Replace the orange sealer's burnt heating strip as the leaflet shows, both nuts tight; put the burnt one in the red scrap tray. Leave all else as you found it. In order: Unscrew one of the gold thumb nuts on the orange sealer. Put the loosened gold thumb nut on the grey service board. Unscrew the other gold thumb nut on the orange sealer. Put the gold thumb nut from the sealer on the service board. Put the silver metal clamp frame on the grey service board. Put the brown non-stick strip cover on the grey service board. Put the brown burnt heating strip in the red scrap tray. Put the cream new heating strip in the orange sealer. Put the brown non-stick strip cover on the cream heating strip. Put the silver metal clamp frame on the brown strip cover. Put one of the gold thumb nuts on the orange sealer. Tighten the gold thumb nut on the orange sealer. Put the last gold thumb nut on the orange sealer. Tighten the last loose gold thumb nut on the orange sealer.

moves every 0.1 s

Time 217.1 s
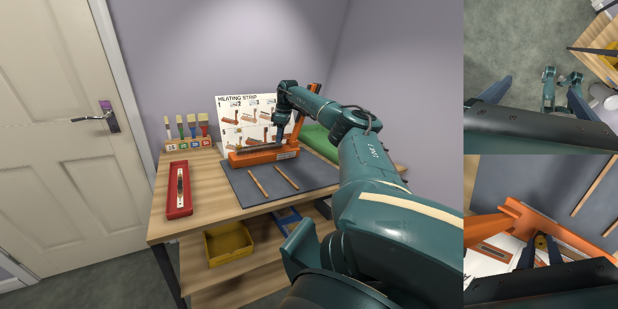C530 R551573410500600500444500417023e573534339 L402544232500600499574500567110e402498158 E458529

R500501501500558500500
R500501501500558500500
R500501501500558500500
R500501501500556500500e500496499
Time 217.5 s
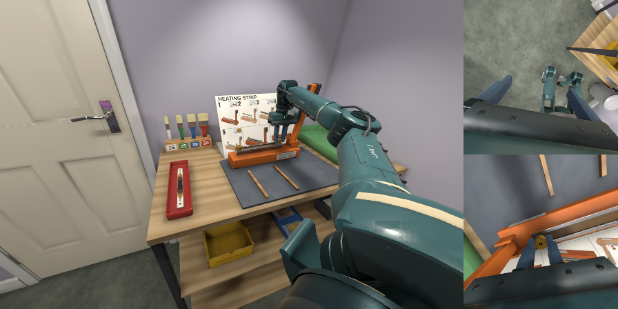C530 R551573410500600500401500489023e572534339 L402544232500600499574500567110e402498158 E458529

R500501501500540500500
R500501501500523500510
R500501501500510500508
R500501501500503500500
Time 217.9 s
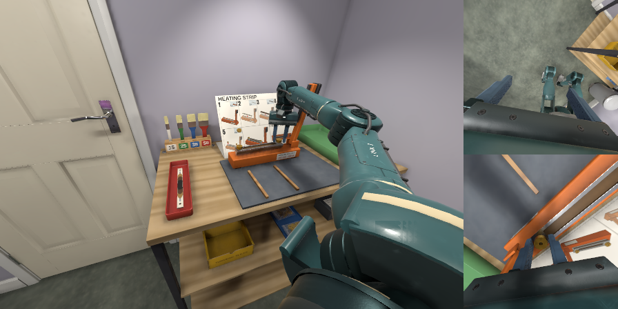C530 R551573410500600500402500520031e572533339 L402544232500600499574501567110e402498158 E458529

R500500500
hold
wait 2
R500499500500475500500
R500498500500450500500
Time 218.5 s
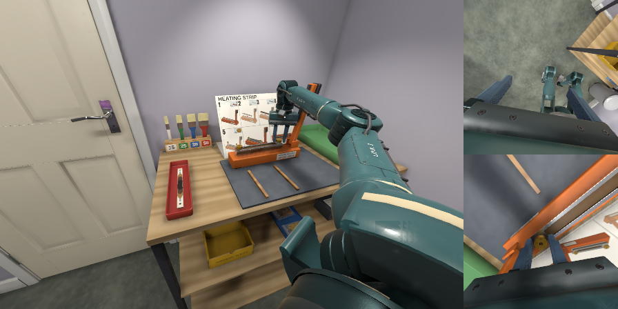C530 R551573410500600500400500505031e572533339 L402544232500600499574500567110e402498158 E458529

R500498500500441500500
R500499500500440501500
R500500500500440501500
R500501500500440500500
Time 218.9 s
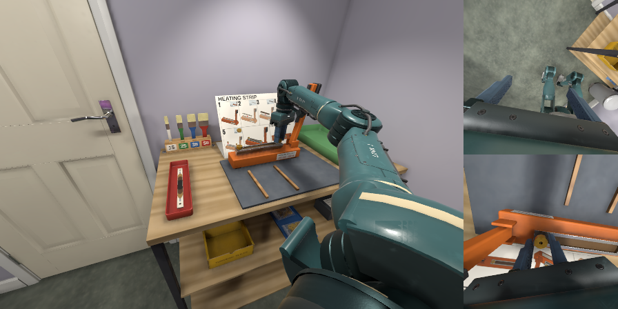C530 R551572410500600500432500426031e572533339 L402544232500600499574500567110e402498158 E458529

R500501500500440500500
R500500500500440500500
R500500500500440500500
R500500500500440500500e501497498
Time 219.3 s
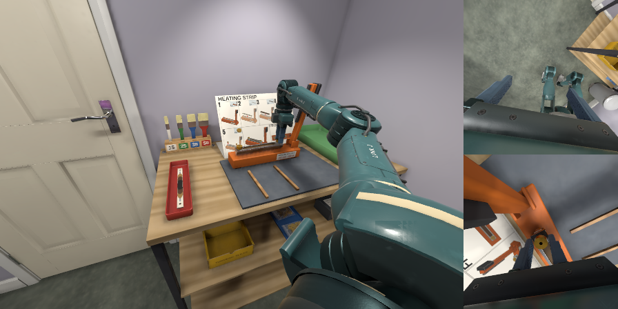C530 R551572410500600500516500401031e572534339 L402544232500600499574500567110e402498158 E458529

R500500500500441500500
R500499500500439500500
R500500500500440500500
R500500500500445500487
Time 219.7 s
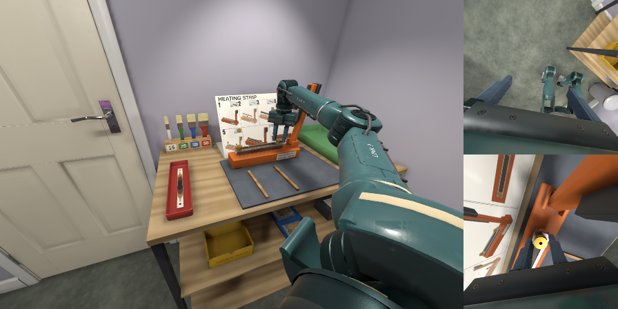C530 R551572410500600500587500450031e572533339 L402544232500600499574500567110e402498158 E458529

R500500500500465500500
R500500500500487500500
hold
R500500500500504500500
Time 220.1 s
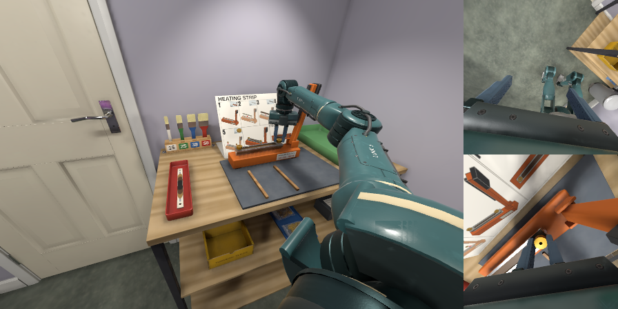C530 R551573410500600500598500480023e572534339 L402544232500600499574500567110e402498158 E458529

R500500500500525500493
R500500500500546500504
R500500500500555500500
R500500500500557500500e500497499
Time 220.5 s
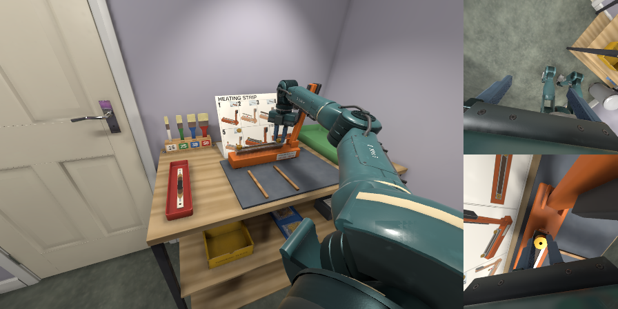C530 R551573410500600500572500431023e572534339 L402544232500600499574500567110e402498158 E458529

R500500500500558500500
R500500500500558500500
R500500500500558500500
R500500500500558500500
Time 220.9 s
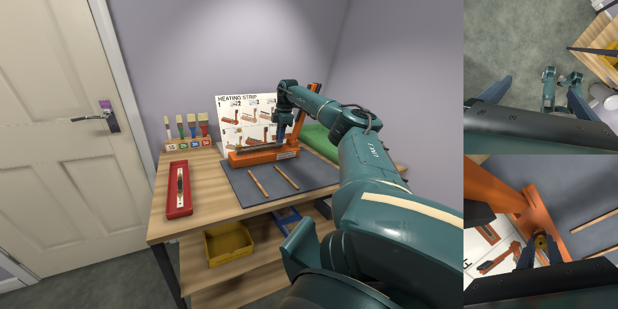C530 R551572410500600500495500400023e572533339 L402543232500600499574500567110e402498158 E458529

R500500500500558500500
R500500500500558500500
R500500500500558500500
R500500501500558500500
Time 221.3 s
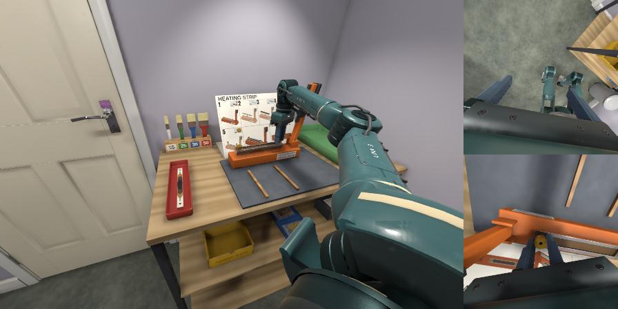C530 R551572410500600500421500439023e572534339 L402543232500600499574500567110e403498158 E458529

R500500501500558500500e500497499
R500500501500556500500
R500500501500540500500
R500500501500523500510
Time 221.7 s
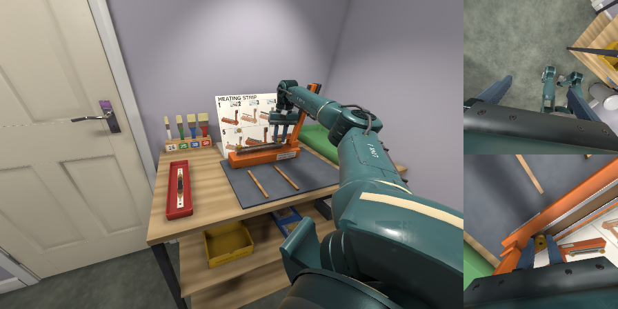C530 R551573410500600500401500511023e572533339 L402544232500600499574500567110e402498158 E458529

R500500501500511500508
hold
hold
hold
hold
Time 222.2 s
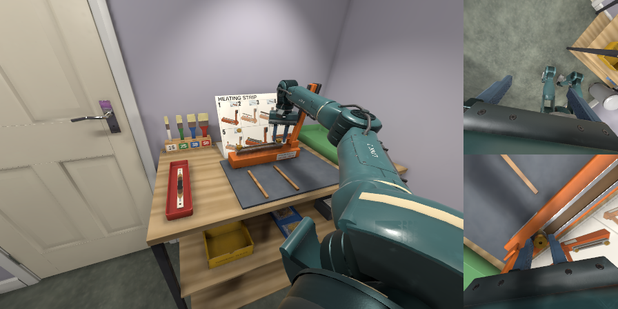C530 R551573410500600500402500520031e572533339 L402544232500600499574500567110e402498158 E458529

R500500500500475500500
R500500499500450500500
R500500499500440500500
R501500500500440500500
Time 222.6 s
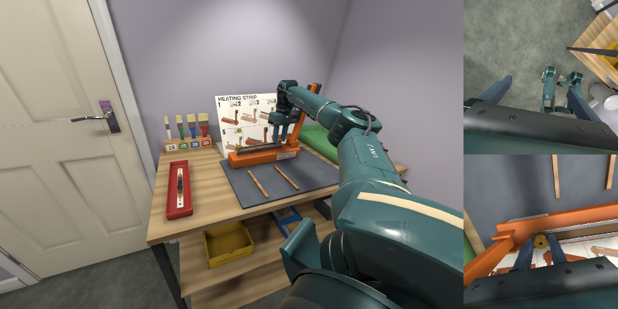C530 R551573410500600500412500453031e572534339 L402544232500600499574500567110e402498158 E458529

R501500501500441500500
R500500500500440500500
R499500500500439500500e501497498
R500500500500439500500
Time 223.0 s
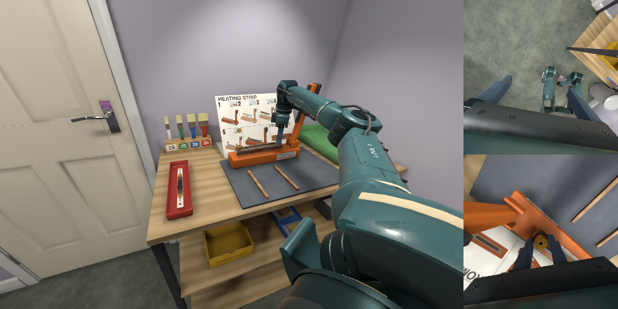C530 R551573410501600500482500402031e572534339 L402544232500600499574500567110e402498158 E458529

R500500500500439500500
R500500500500441501500
R500500500500441500500
R501500500500439500500
